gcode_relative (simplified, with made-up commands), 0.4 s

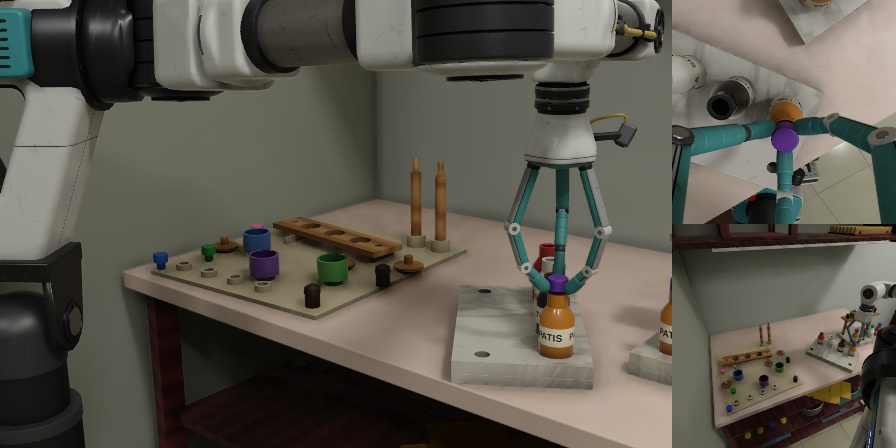R 133 -613 117, 0 -1 -100, -98 18 -1, 18, tips 0 -15 199, 14 8 199, -13 8 198. Base. Camera -901 -482 467, 96 12 -26, 12 -99 -3

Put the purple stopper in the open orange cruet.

G91 G1 X0.0 Y0.3 Z-4.1 A0.0 B0.0 C0.0 S3.1
M100 (thumb) 0.0 1.4 -0.3
M100 (index) 0.1 0.9 1.0
